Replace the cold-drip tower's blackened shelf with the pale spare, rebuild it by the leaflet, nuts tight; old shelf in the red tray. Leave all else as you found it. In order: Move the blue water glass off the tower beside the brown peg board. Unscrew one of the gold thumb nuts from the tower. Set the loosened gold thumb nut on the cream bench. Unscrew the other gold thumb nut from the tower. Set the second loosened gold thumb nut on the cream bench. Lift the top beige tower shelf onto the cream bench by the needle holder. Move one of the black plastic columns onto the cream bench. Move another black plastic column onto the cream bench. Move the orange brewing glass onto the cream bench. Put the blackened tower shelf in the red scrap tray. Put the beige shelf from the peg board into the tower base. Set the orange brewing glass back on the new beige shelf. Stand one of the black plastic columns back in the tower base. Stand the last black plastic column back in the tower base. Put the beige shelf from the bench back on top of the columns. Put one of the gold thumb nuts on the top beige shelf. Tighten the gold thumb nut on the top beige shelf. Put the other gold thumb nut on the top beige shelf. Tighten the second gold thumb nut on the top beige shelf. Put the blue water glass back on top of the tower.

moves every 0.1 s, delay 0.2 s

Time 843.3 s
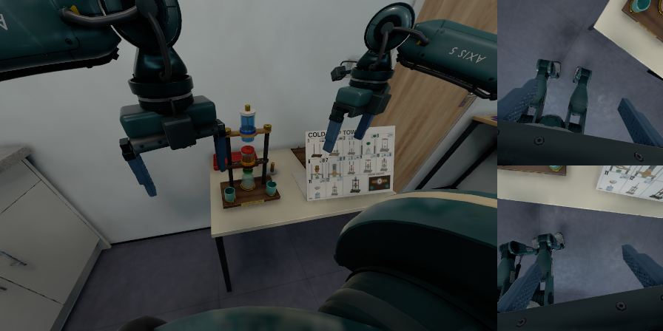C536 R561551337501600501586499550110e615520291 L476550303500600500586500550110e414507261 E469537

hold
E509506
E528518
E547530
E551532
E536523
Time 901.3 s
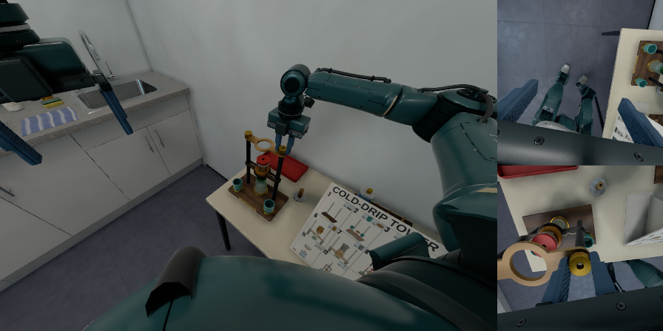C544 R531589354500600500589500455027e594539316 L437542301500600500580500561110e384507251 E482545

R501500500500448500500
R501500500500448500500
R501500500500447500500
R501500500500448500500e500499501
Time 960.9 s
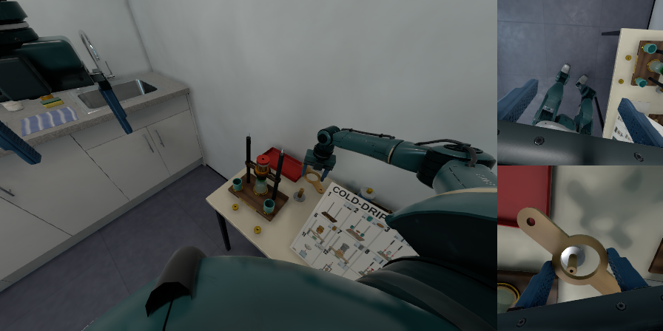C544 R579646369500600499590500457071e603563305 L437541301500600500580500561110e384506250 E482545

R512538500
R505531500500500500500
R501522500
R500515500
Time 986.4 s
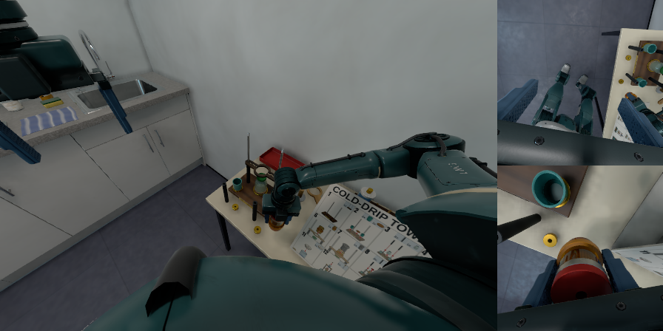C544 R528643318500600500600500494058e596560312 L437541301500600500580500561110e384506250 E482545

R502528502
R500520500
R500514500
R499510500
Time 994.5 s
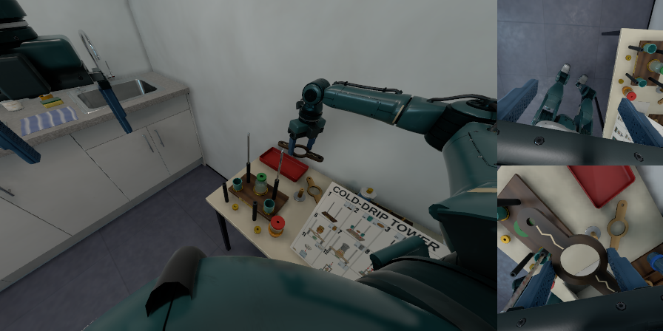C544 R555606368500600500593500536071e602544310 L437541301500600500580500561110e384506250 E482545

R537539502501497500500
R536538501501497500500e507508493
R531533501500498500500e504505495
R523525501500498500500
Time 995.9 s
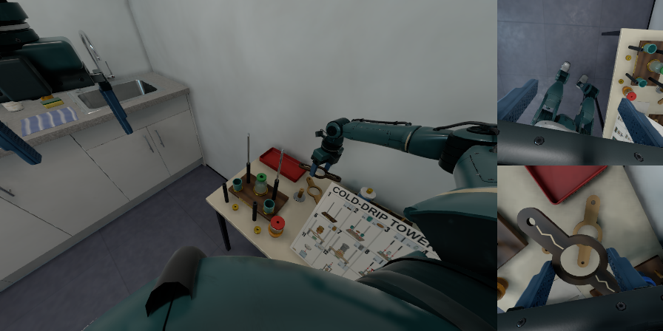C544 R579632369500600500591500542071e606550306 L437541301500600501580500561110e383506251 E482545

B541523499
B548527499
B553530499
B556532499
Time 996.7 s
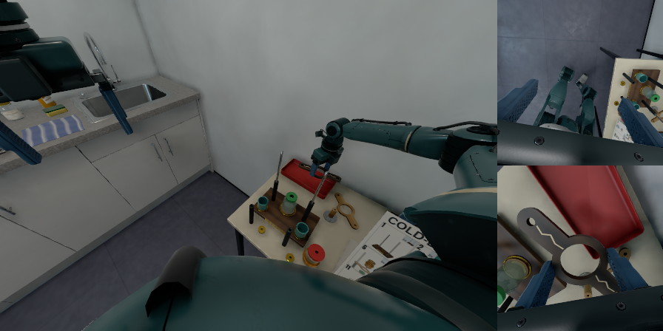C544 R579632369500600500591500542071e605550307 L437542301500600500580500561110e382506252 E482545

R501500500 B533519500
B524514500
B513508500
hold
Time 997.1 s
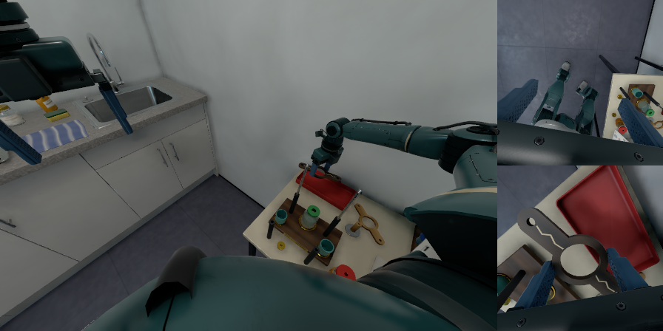C544 R580632369500600500591500542071e606550306 L437542301500600500580500561110e384506251 E482545

hold
hold
hold
hold
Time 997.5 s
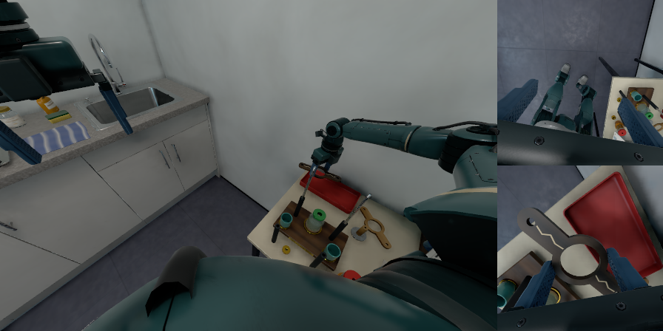C544 R579632369500600500591500542071e607550305 L437541301500600500580500561110e384506251 E482545

hold
hold
R514508501
R527517503
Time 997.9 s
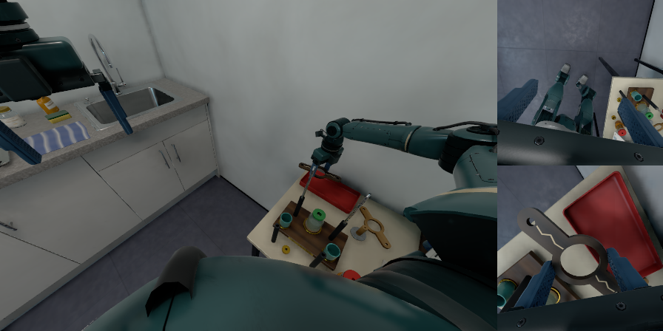C544 R579632369500600500591500542071e607550305 L437541301500600500580500561110e384506251 E482545

R536523503
R537523504
R533520503
R525515502
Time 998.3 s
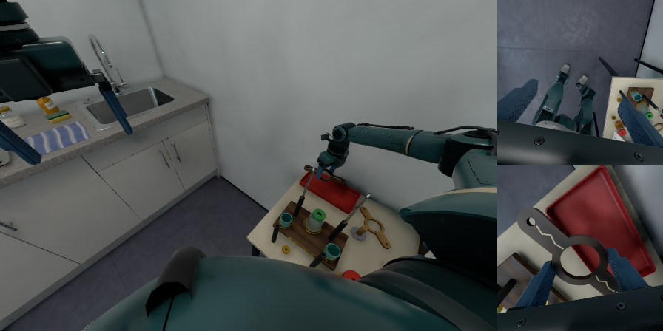C544 R591639370500600500591500542071e607554304 L437541301500600500580500561110e384506250 E482545

R514508501
hold
R500500500
hold
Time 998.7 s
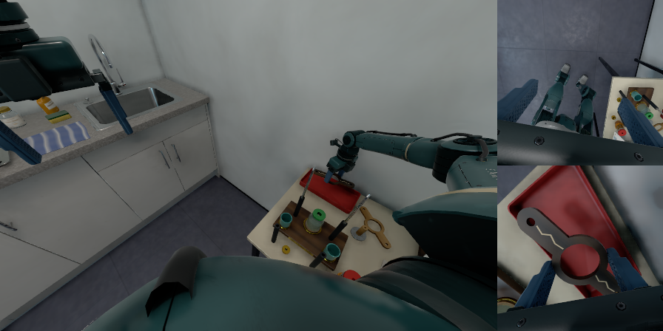C544 R600644371500600500591500542071e606556304 L437542301500600500580500561110e384506250 E482545

R500502500
R499514501
R498526502
R498532503
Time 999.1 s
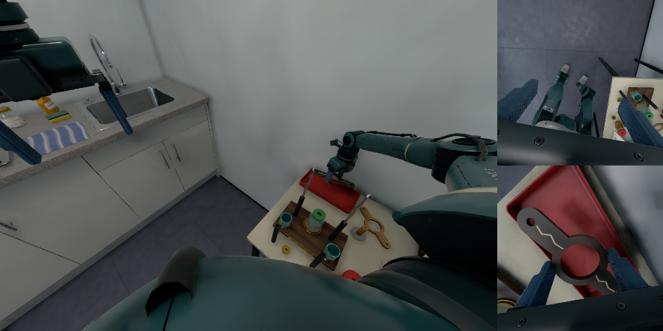C544 R600646371500600500591500542071e605557305 L437541301500600500580500561110e384506251 E482545

R499532502
R500530501
R500526500
R500520500
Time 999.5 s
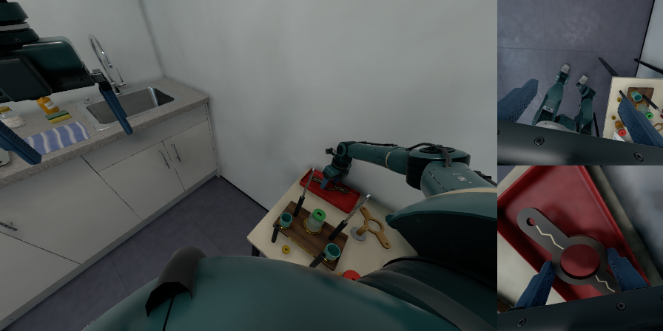C544 R600660372500600500591500542071e598566308 L437542301500600500580500561110e384506250 E482545

R500513500
R500506500
R500506499500500500500
hold
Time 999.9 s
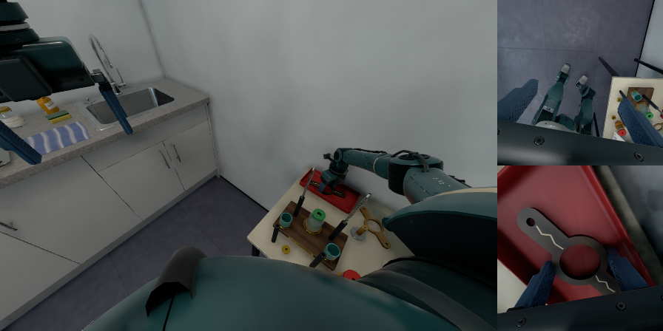C544 R600665372500600500591500542071e594570310 L437542301500600501580499561110e385506251 E482545

hold
R500503499500500500510
R500500499
Re501495502
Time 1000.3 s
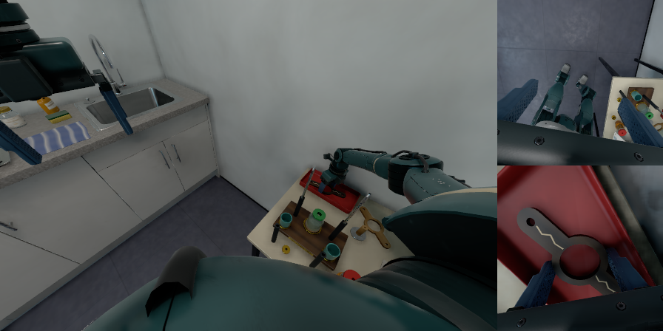C544 R600665372500600501591500542071e594570309 L437542301500600501580500561110e385506251 E482545

R500499500
hold
R500500500
hold
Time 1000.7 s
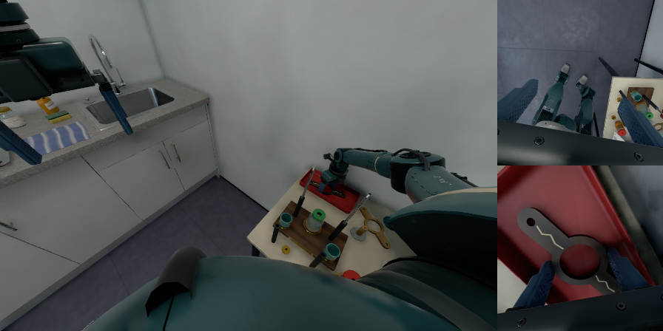C544 R600665372500600501591500542081e594569309 L437542301500600500580500561110e384506250 E482545

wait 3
R500485500
R499470500
R491458499500498500500
R480455498500496500500
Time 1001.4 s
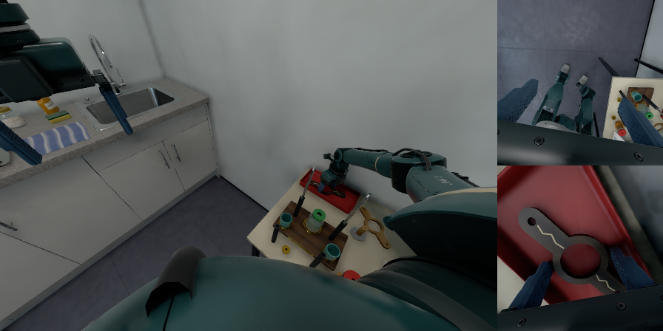C544 R600661372500600501591500542081e599564308 L437542301500600500580500561110e384506250 E482545

R471455497500494500500
R466456496499493500500
R465456495499493500500
R465456495500493500500
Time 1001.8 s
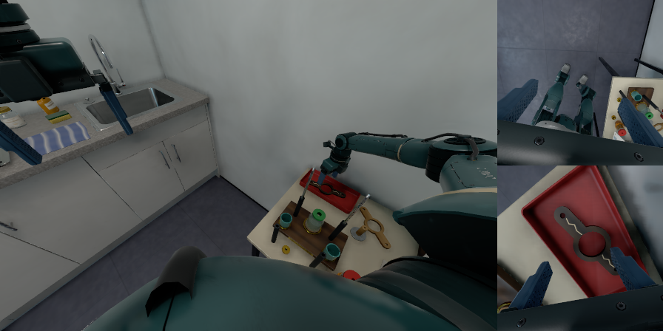C544 R590642370500600501588500548081e606554305 L437542301500600500580500561110e384506250 E482545

R470464496500494500500
R476472497499495500500e498489504
R487485498499497500500
R495494499
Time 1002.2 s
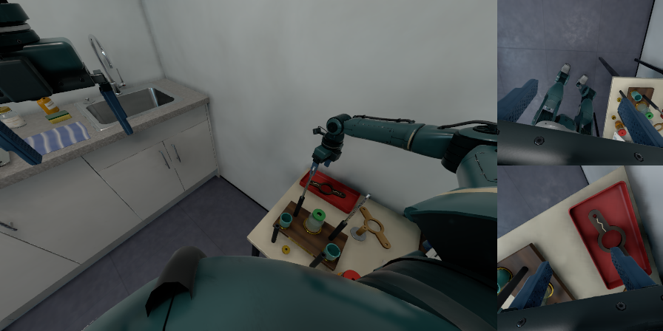C544 R576625369500600501583499556081e608548305 L437542301500600500580500561110e384506251 E482545

hold
R500500501
B499499500
B493497497
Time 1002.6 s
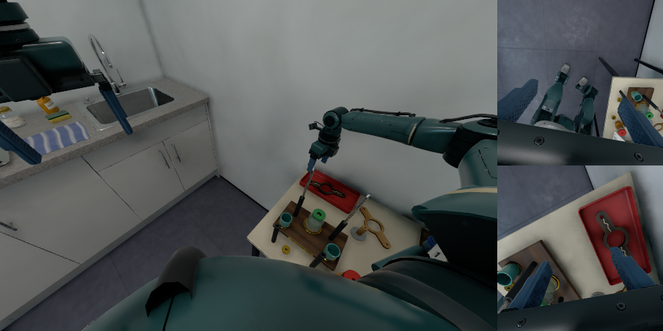C544 R574622368500600500582500557081e607547306 L437542301500600500580500561110e384506250 E482545

B482493491
B468488484
B457484478
B449481474
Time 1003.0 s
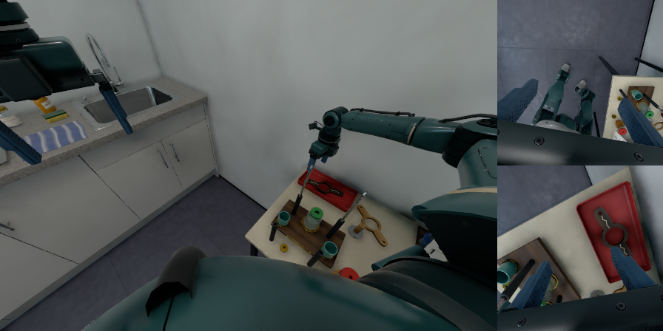C545 R574622368500600500582500557081e610547302 L437542301500600500580500561110e387506249 E482545

B444479472
B441478471
B443479472
B449482474
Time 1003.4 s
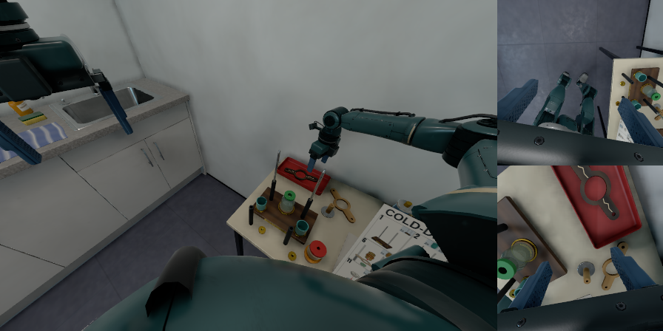C544 R574622368500600500582500557081e611547301 L437542301500600500580500561110e387506249 E482545

B458485479
B469488484
B481493490
B493497496
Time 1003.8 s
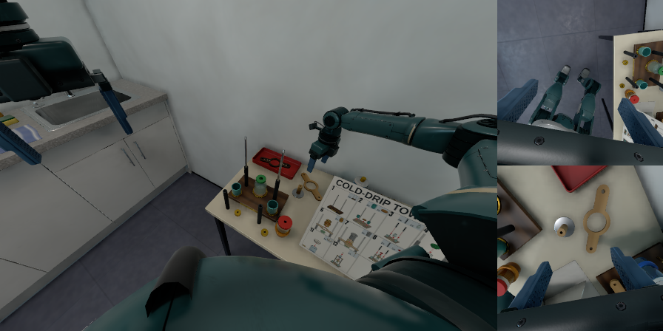C544 R574622369500600500582500557081e608547304 L437541301500600501580500561110e385506250 E482545

B498496498
B496491496
B491485492
B486479488
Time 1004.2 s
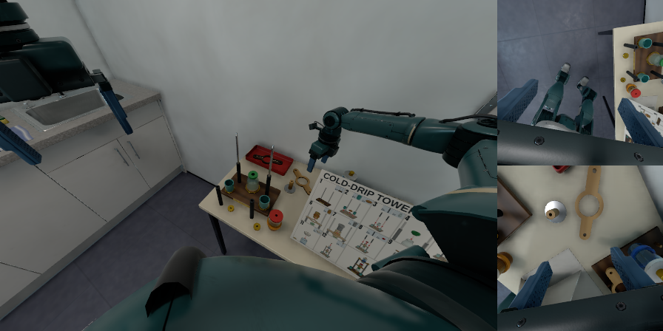C544 R574622368500600500582500557081e609547305 L437542301500600500580500561110e386506250 E482545

B483474485
B481470484
B479467482
B478465481
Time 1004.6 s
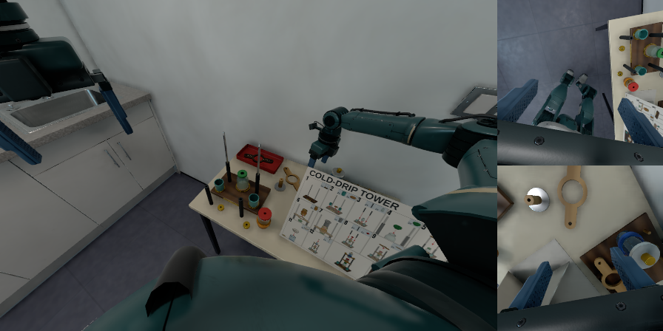C544 R574622368500600500582500557081e610547305 L437542301500600500580500561110e387506251 E482545

B477464480
B477465480
B478466481
B479467482
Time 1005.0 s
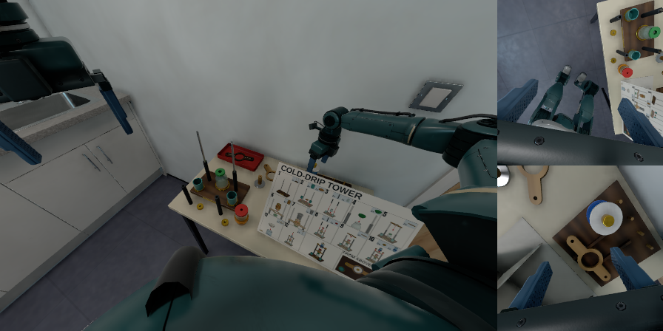C544 R574622368500600500582500557081e610547304 L437541301500600500580500561110e387506251 E482545

B481470483
B484474485
B487478488
R499500500 B489483491
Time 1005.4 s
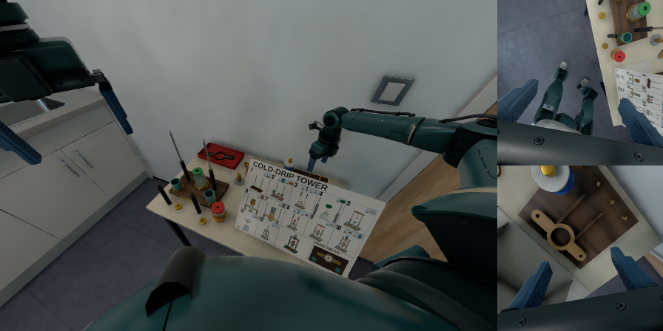C544 R574622368500600500582500557081e609547305 L437541301500600500580500561110e386506251 E482545

B492489494
B497495497
hold
hold
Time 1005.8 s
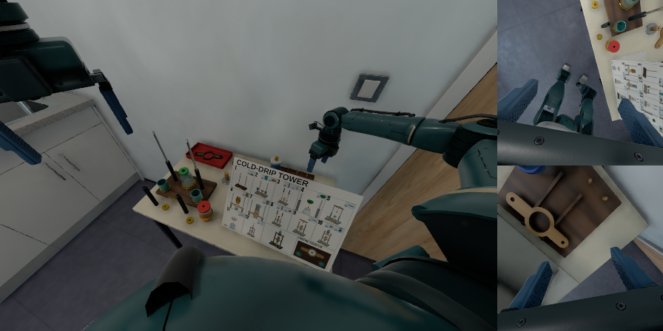C544 R574622368500600500582500557081e607547306 L437541301500600500580500561110e384506251 E482545

hold
hold
hold
hold
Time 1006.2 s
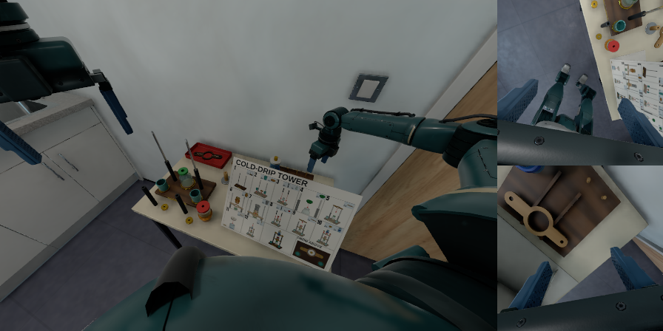C544 R574622368500600500582500557081e607547306 L437542301500600500580500561110e384506250 E482545

R487510498500500500507
R475520497
R467527496
R465529496
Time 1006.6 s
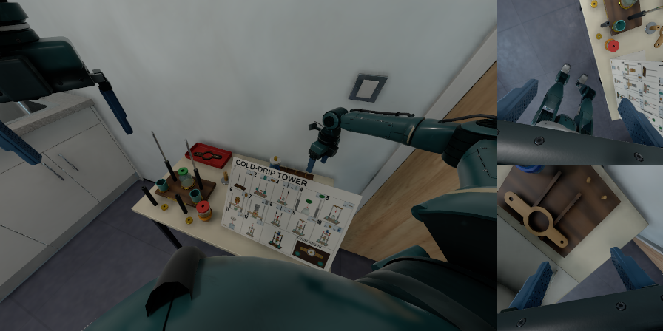C544 R570625368500600500582500557087e605549308 L437541301500600500580500561110e384506251 E482545

R463530494500499500500
R465528495
R470524496
R477518497e484508508
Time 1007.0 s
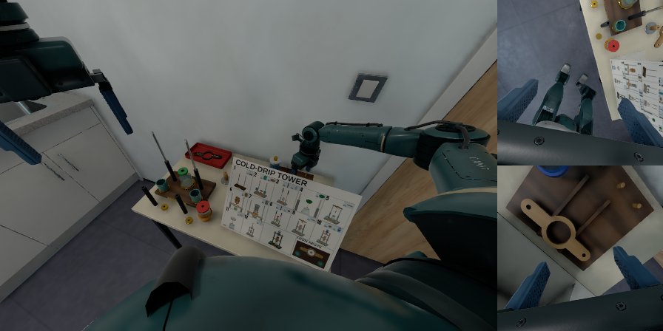C544 R555637366500600500582500558088e596555313 L437542301500600500580500561110e384506250 E482545

R487509498e491502505
R496503500
R500500500500500501500
hold
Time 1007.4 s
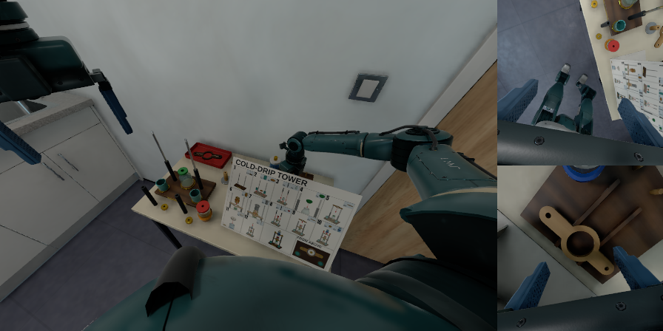C544 R547644365501600500582500558088e591557315 L437541301500600500580500561110e384506250 E482545

R500502500
R501512500
R501523499
R501528498
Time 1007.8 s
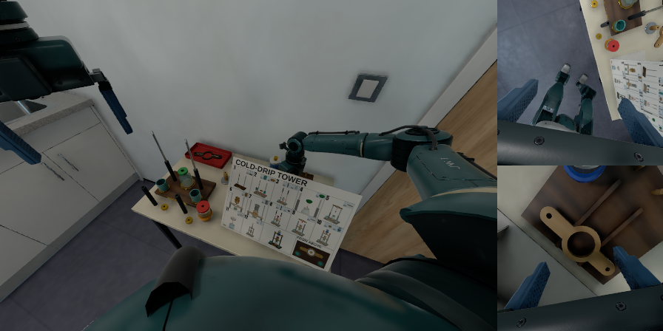C544 R547644366500600500582500558088e591558315 L437541301500600500580500561110e384506250 E482545

R501527499
R501525500
R500522500
R500514499
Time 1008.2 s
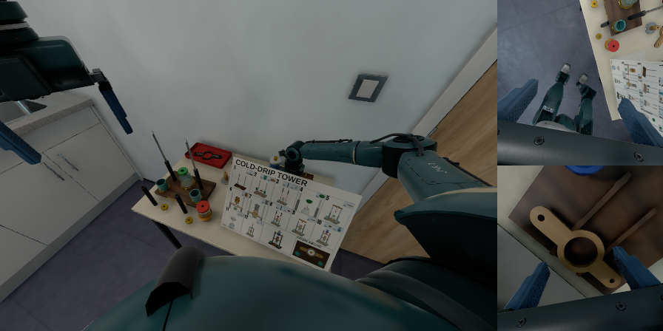C544 R548656365500600500582500558088e587564315 L437541301500600500580500561110e384506250 E482545

R500505500
hold
hold
R500500500500501501460
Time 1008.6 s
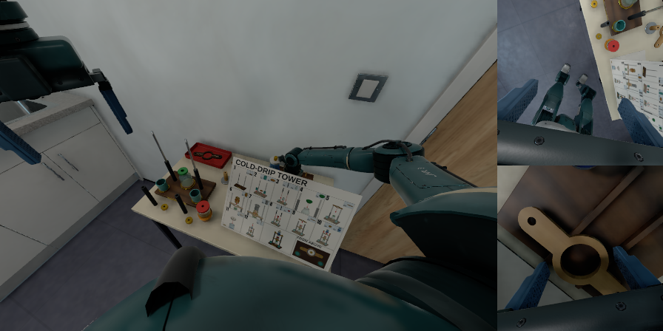C544 R548661365500600500582500558088e586566315 L437541301500600500580500561110e384506250 E482545

R500500500500501501460
R500500500500500500460
R500499500500500500460
R500499500500500500490
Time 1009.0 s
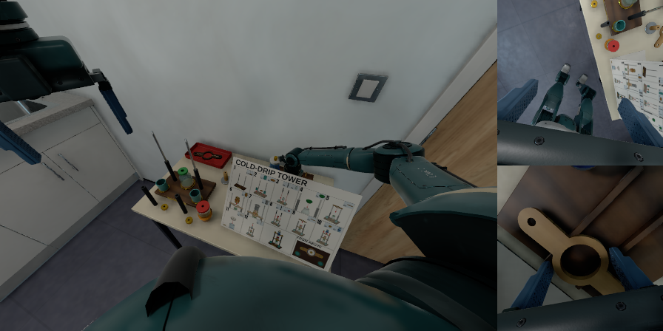C544 R548661365499600500582501557072e586566315 L437541301500600500580500561110e384506250 E482545

R500500500500500500490
R500500500500500500490
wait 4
R500489500
R500476500
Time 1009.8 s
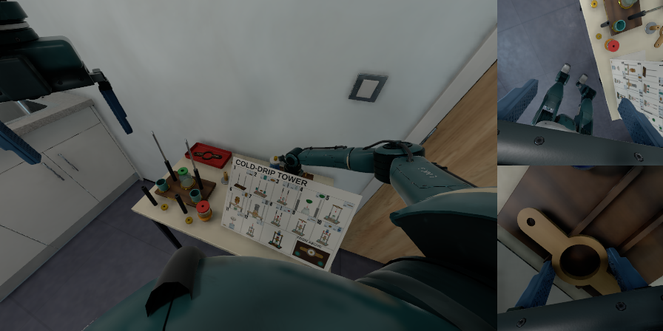C544 R548661365499600500582501557071e586566315 L437541301500600500580500561110e384506250 E482545

R500464501e513480500
R501456501500502500500e514474501
R501450500500504499500e515475499
R500449500500505499500e514478497
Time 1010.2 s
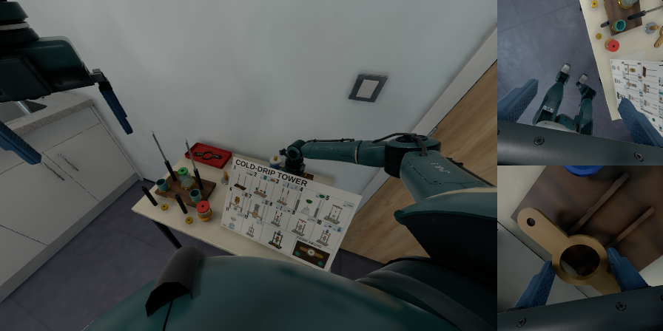C544 R548647365499600501583501556071e592558315 L437541301500600500580500561110e384506250 E482545

R499448500500505500500
R497447500499505500500
R491449498499505500500
R484451496500505500500
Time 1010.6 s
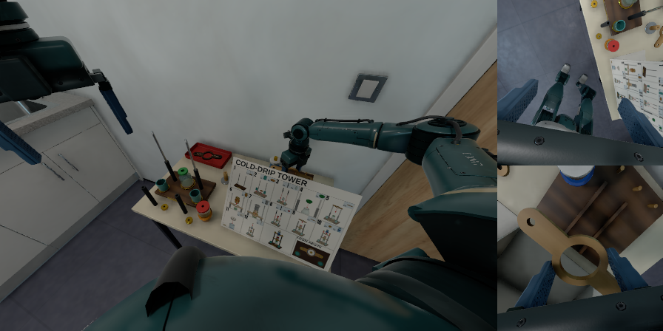C544 R547624365499600501587500550071e597549313 L437541301500600500580500561110e384506251 E482545

R477455495500505500500
R470458494500506500500e488484509
R465463492499506499500e483484511
R462464491500506499500
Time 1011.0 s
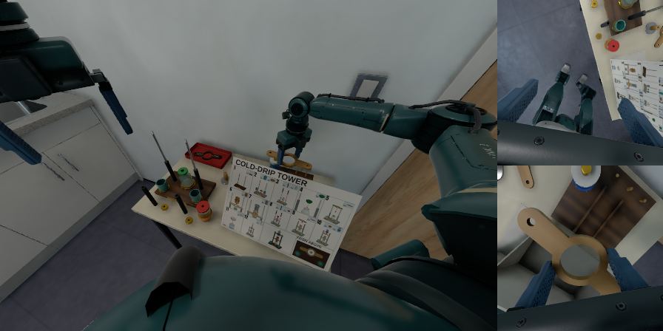C544 R538605363499600501591500543071e595543316 L437541301500600500580500561110e384506250 E482545

R461466491500506500500
R462467491500505500500
R461466491500505500500
R462467491500505500500
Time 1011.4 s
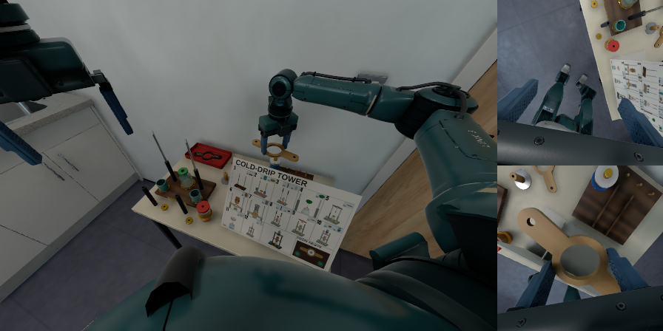C544 R521590359500600501594500535071e585538321 L437542301500600500580500561110e384506250 E482545

R468472492500505500500e473485508
R475478494500504501500e479485505
R486488497e490493502
hold
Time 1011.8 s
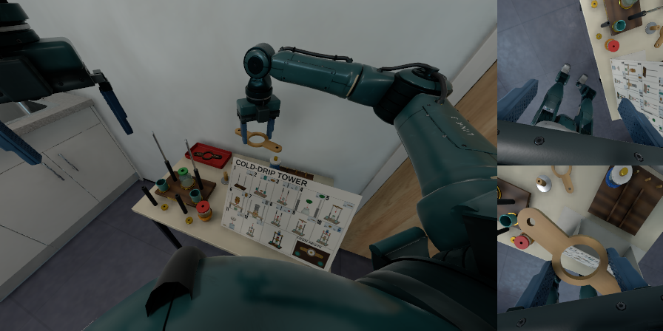C544 R507577356500600501596500528071e574531325 L437541301500600500580500561110e385506250 E482545

hold
hold
hold
B501505505
B502512514
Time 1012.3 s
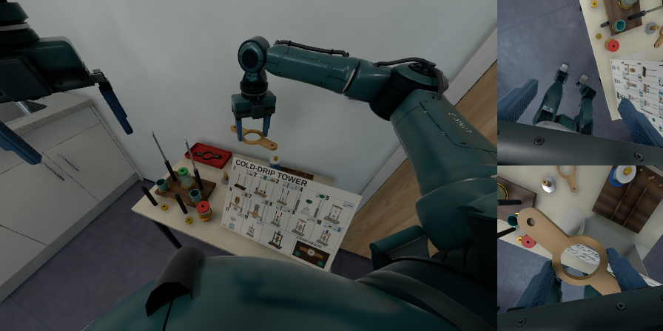C544 R506576356499600501596501527071e573531325 L437542301500600500580500561110e384506250 E482545

R498499500500500499500 B504520523
B505526529
B506530533
B506531535
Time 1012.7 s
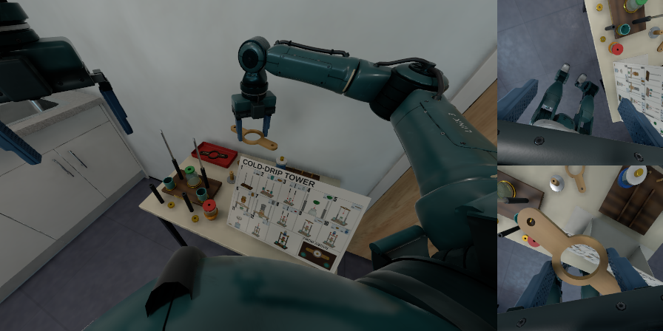C544 R506576356499600501596500528071e570531325 L437541301500600500580500561110e382506249 E482545

B505530533
B504525528
B503518520
B502509511
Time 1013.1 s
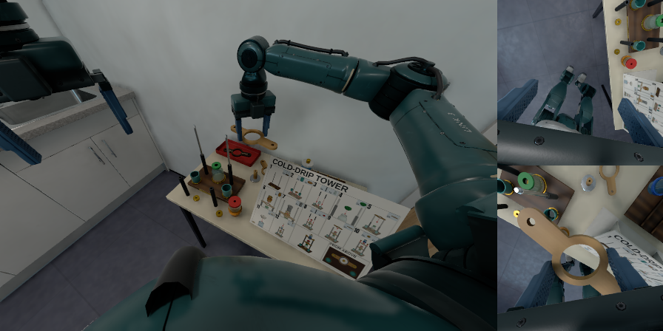C544 R506576356500600501596500527071e571531325 L437542301500600500580500561110e383506249 E482545

B505503508
B516500518
R500501501 B532501535
B544502548
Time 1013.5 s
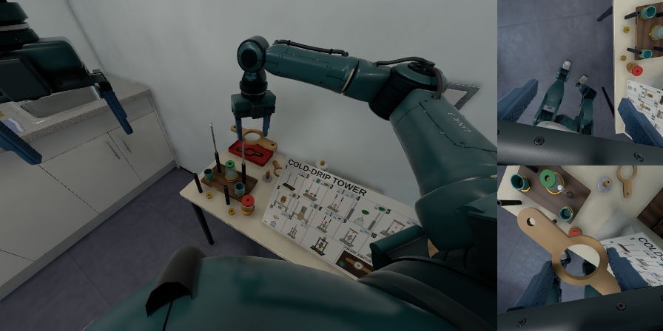C544 R506576356500600501596500527071e571531327 L437541301500600501580500561110e383506251 E482545

B546503550
B540503544
B525502528
hold
